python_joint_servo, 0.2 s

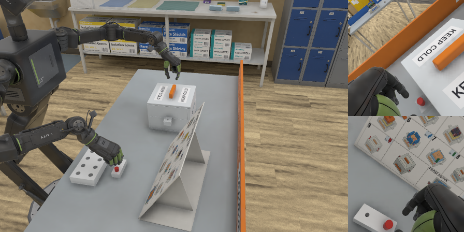R joints 55 63 -74 118 40 -59 66, 470 -234 85, 0 11 -99, 100 0 0, 16, tips 15 25 124, 16 67 125, 6 44 74, -10 40 66, -21 39 59. L joints 76 61 -74 83 80 -53 13, 593 351 183, 1 -9 -100, -98 18 -2, 19, tips 15 -23 124, 15 -70 126, 7 -43 73, -10 -40 64, -22 -40 58. Torso joints 466. Base. Camera 879 -984 865, -17 81 -57, 98 20 -1
right.servo_j([0.968, 1.102, -1.291, 2.053, 0.689, -1.027, 1.148])
right.gripper.move(0.016)
right.move_thumb(0.015, 0.025, 0.124)
right.move_index(0.016, 0.067, 0.125)
right.move_middle(0.006, 0.044, 0.074)
right.move_ring(-0.010, 0.040, 0.066)
right.move_little(-0.021, 0.039, 0.059)
left.servo_j([1.320, 1.063, -1.298, 1.442, 1.392, -0.932, 0.229])
left.gripper.move(0.019)
left.move_thumb(0.015, -0.023, 0.124)
left.move_index(0.015, -0.070, 0.126)
left.move_middle(0.007, -0.043, 0.073)
left.move_ring(-0.010, -0.040, 0.064)
left.move_little(-0.022, -0.040, 0.058)
torso.move(0.466)
base.move(0.000, 0.000, 0.000)

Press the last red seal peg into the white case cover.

right.servo_j([0.932, 1.065, -1.300, 2.030, 0.636, -1.013, 1.180])
right.gripper.move(0.018)
right.move_thumb(0.015, 0.024, 0.124)
right.move_index(0.015, 0.070, 0.125)
right.move_middle(0.006, 0.043, 0.074)
right.move_ring(-0.010, 0.040, 0.067)
left.servo_j([1.369, 1.169, -1.273, 1.605, 1.357, -1.025, 0.341])
left.move_middle(0.006, -0.043, 0.073)
left.move_ring(-0.010, -0.040, 0.066)
left.move_little(-0.021, -0.040, 0.059)
